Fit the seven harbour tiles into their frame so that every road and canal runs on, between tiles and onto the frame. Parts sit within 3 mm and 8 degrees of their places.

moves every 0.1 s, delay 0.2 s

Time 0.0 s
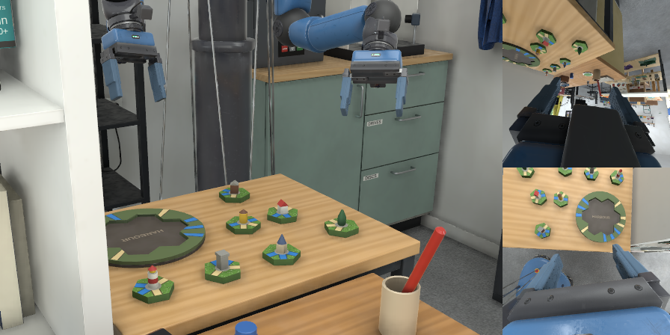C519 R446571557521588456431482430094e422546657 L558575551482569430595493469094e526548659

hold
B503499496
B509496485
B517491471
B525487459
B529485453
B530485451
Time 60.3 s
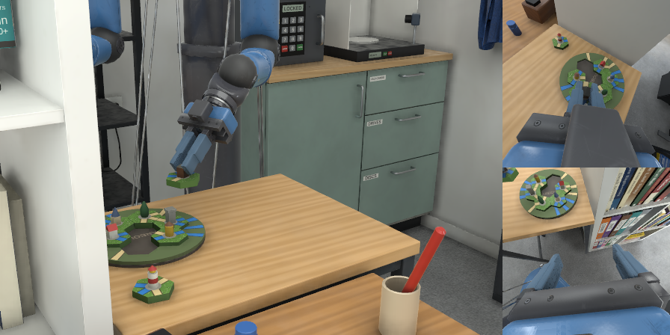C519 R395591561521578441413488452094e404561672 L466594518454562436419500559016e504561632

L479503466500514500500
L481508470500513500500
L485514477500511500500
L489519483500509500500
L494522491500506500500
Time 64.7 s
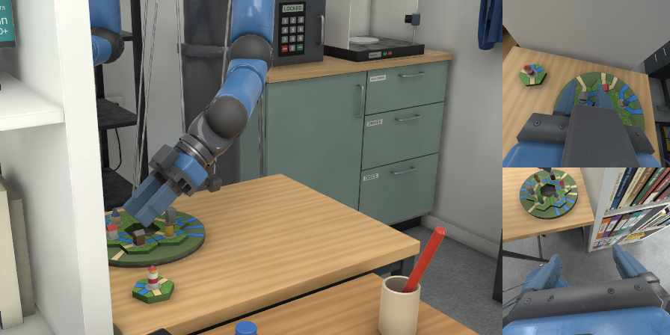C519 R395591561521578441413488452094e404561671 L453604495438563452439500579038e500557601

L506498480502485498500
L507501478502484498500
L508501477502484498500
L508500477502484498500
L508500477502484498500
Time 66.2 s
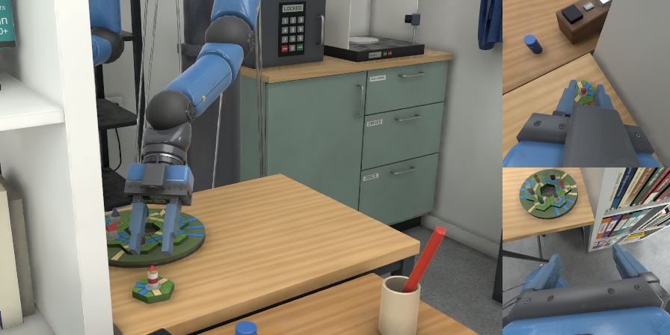C519 R395591561521578441413488452094e404561672 L464608462496574433400500507038e488543576

L501500501
hold
L500500500
L500504500
L500508500
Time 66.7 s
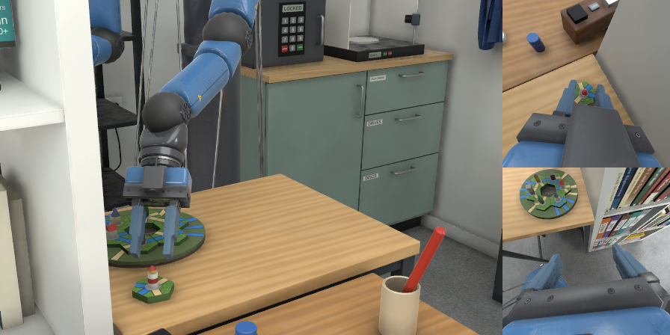C519 R395591561521578441413488452094e404561672 L464608462496574433400500505038e488543575

L500512500
L500515500
L500515500
L500512500500501500462
L500507500
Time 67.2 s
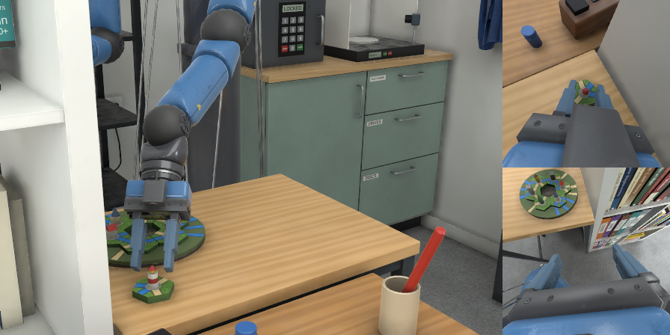C519 R395591561521578441413488452094e404561672 L464615462496574433400500506038e487540572

L500504501
hold
L500500500
hold
hold
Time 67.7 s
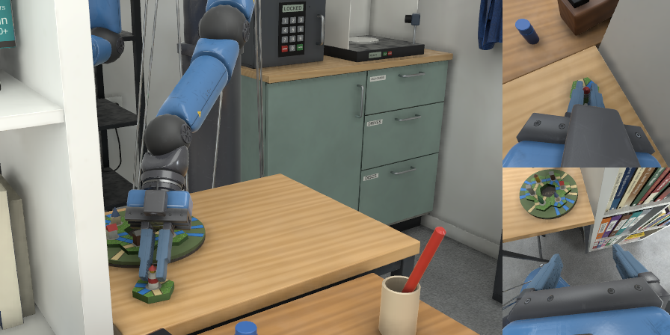C519 R395591561521578441413488452094e404561671 L464617462496574433400500506014e487539571

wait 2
L499494507500496500500
L497488515500492500500
L495479523500488500500
L493471529500486500500
L493466535499485500500
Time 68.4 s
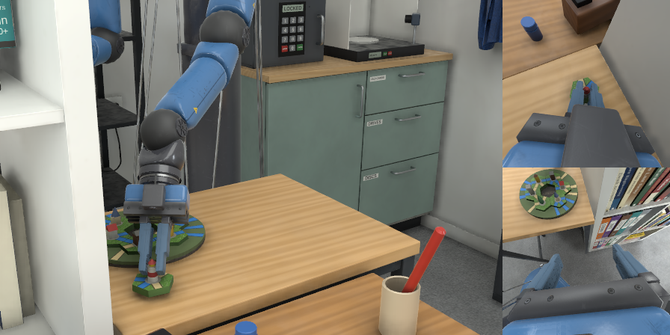C519 R395591561521578441413488452094e404561671 L463614467501575433400500498014e486545580

L492465538500485500500
L491466539500485499500
L491470539500485499500
L491482539500485500500
L491494539500485500500
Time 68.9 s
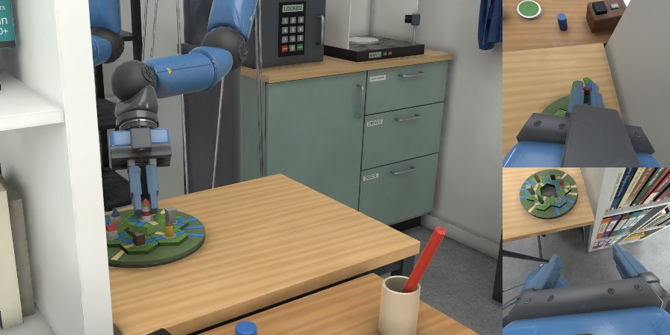C519 R395591561521578441413488452094e404561671 L458594489522574437405500467014e485553596

L492507537500485500500
L492518533501485500500
L494525525501488500500
L496526517500491500500
L498525509500495500500
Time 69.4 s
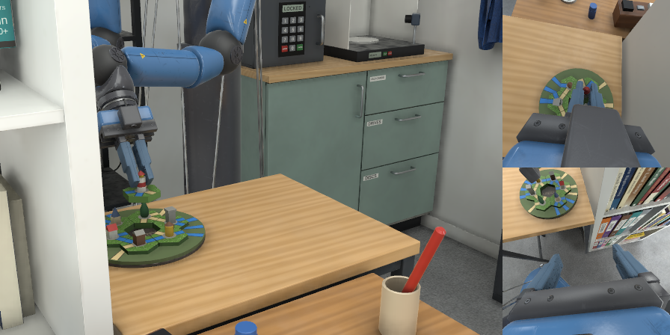C519 R395591561521578441413488452094e404561671 L454597507537574444417500445014e482555602

L499521503
L500516501
L500511500
L500505500
hold
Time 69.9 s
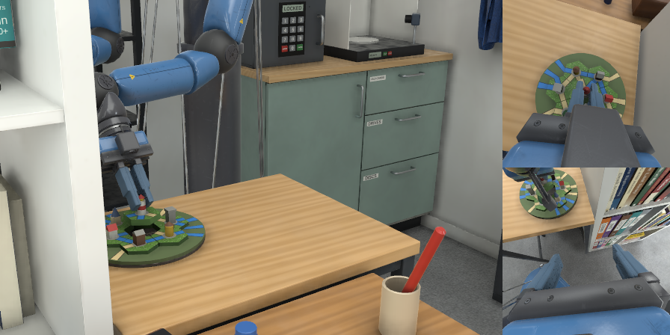C519 R395591561521578441413488452094e404561671 L454609510540574447420500439014e481554602

hold
L500501500
L500503501
L500504501
L499505501
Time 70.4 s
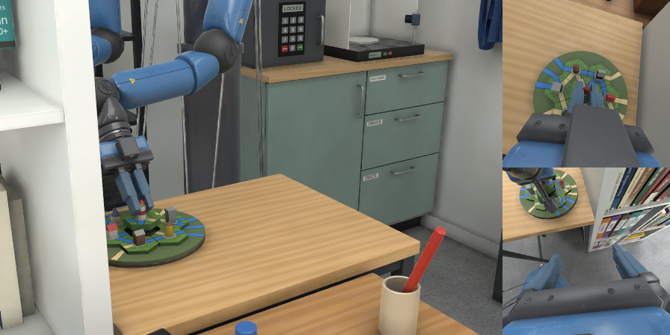C519 R395591561521578441413488452094e404561672 L453611510540574447420500440014e481554602

L499505500500499500500
L500504500
L500504500
L500504500
L500503500
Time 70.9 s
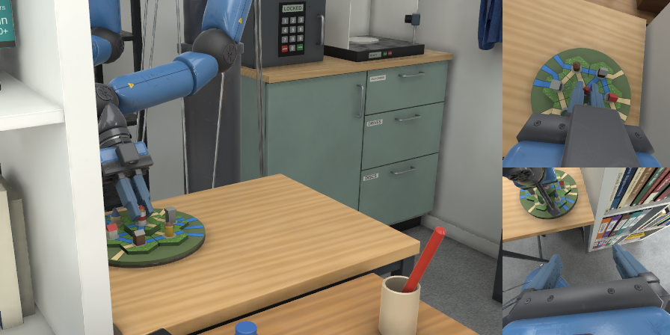C519 R395591561521578441413488452094e404561672 L453614510541574447421500439014e480554601

L500503500
L500503500
L500503500
L500503500
hold
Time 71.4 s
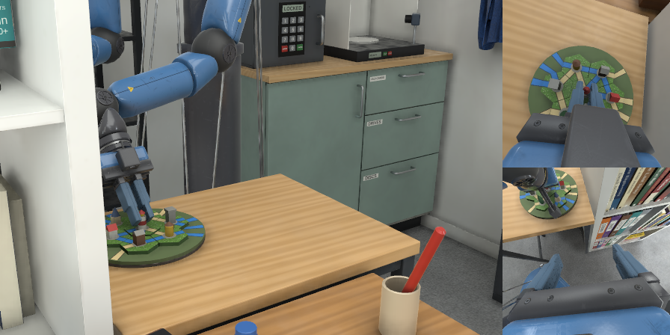C519 R395591561521578441413488452094e404561672 L453615510541574447421500439014e480554601

hold
L500500500500500500524
hold
hold
hold
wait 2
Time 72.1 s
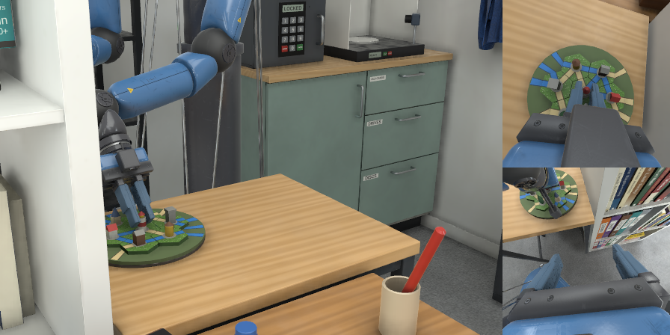C519 R395591561521578441413488452094e404561672 L453616510541574447421500439038e480554600

hold
hold
L500495500
L500488501
L500481501
L500474501500501500500
